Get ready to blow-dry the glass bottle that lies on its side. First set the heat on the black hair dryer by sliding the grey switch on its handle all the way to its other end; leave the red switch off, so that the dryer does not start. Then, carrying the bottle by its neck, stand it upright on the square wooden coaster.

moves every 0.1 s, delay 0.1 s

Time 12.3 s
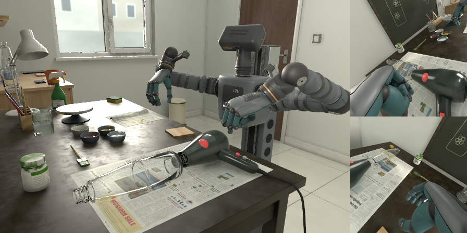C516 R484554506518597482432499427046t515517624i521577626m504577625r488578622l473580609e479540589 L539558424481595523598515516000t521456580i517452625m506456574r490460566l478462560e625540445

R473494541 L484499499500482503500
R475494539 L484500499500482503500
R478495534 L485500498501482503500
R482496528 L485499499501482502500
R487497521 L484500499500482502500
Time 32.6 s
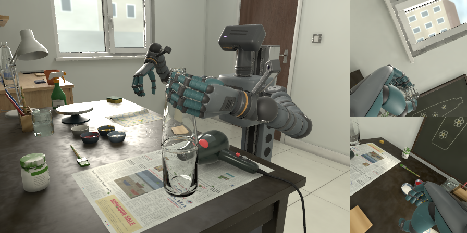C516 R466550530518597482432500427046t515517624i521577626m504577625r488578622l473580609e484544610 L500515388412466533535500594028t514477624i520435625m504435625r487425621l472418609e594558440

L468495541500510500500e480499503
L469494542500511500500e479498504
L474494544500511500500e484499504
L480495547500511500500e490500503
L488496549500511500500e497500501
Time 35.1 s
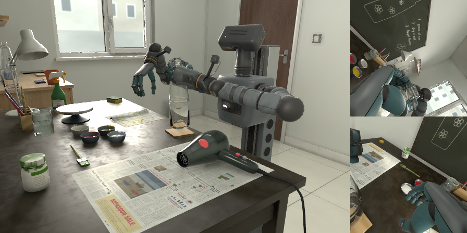C516 R466550531518597482432500427046t515517624i521577626m504578625r488578622l473580609e484544610 L499517515474466590596500527027t515477624i520434625m503435625r487426621l473420609e587545441

L504504511
L503501505500501500500
hold
hold
hold
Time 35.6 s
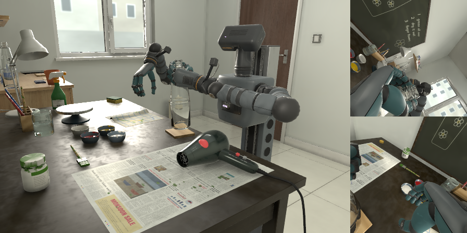C516 R466550531519597482432500427046t515517624i521577626m504577625r488578622l473580609e484544610 L500519520477466591597500524027t515477624i520434625m503435625r487426621l473420609e584546441

hold
hold
L502499499
L502499498
hold
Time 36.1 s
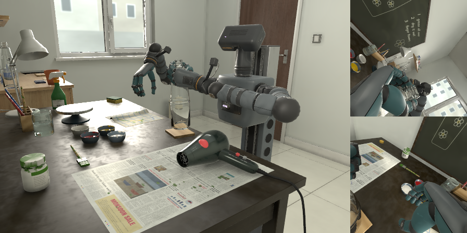C516 R466551531519597482432500427046t515517624i521577626m504577625r488578622l473580609e484544610 L500519519477466591597500524027t515477624i520434625m503435625r487426621l473420609e584546441

Lt503473492i501517495r501503499l500501500
hold
hold
L501500501
L500502502
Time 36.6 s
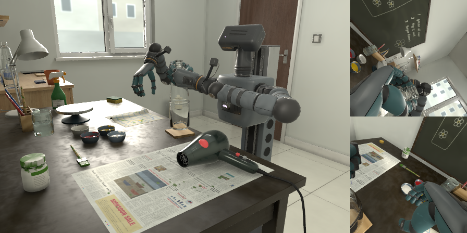C516 R466551531519597482432500427046t515517624i521577626m504578625r488578622l473580609e484544610 L500519519477466591597500524028t514477624i521435625m503435625r488425621l473421609e585546441

L500503504i499516495m501506498l500502500
L500503504
L500503503
L500504502
L500504502
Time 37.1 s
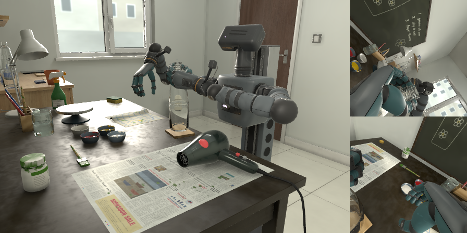C516 R466551531518597482432500427046t515517624i521577626m504577625r488578622l473580609e484544610 L499521520477466591597500524028t514477624i521434625m504435625r488425621l473422609e583547441

L501504501
L501504501
L502504500
L502506501
L501499501
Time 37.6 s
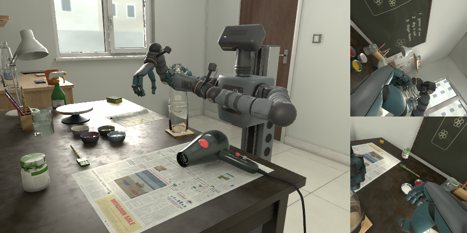C516 R466550531518597482432500427046t515517624i521577626m504577625r488578622l473580609e484544610 L499523521477465591597500525028t515477624i521434625m504435625r488425621l473422609e582549441

L500498501
hold
hold
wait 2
L505499499t504472492m500507497l500501500
L507501497t503479495i500513497m500505498r500502500
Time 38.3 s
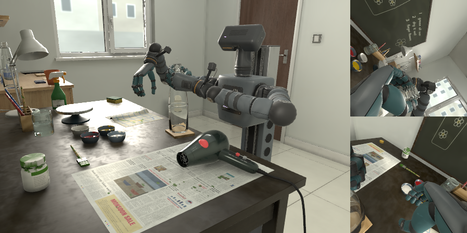C516 R466551531519597482432500427046t515517624i521577626m504577625r488578622l473580609e484544610 L498523521477466591597500524028t515477624i521434625m504435625r488425621l473422609e582549441

L508501497t501493499i500504499m500502499r500501500
L507501498t501500500i500499500m500499500r500499500l500499500
Lt500501500i500498500m500498500r500499500l500498500
Li500497500m500498500r500498500l500498500
Lt500501500i500497500m500498500r500498500l500497500
